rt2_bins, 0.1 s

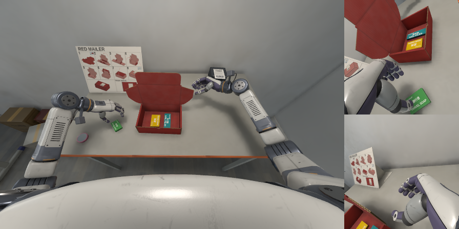R 614 -136 941, -11 86 -50, 99 14 1, 45, tips 15 17 124, 21 77 126, 4 77 126, -13 78 121, -28 80 109. L 459 313 876, 1 -1 -100, -55 84 -1, 64, tips 15 -7 125, 21 -86 125, 4 -86 125, -12 -87 122, -27 -89 109. Base. Head 0 56. Camera 121 0 1406, 56 0 -83, 0 -100 0

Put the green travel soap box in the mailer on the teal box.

0 128 128 128 128 128 128 134 128 128 128 128 128 128 128 128 128 128 128 128 128 128 128 126 133 124 127 128 133 85 128 128 128 128 128 128 128 128 128 128 128 128 128 128 128 128 128 128 128 128
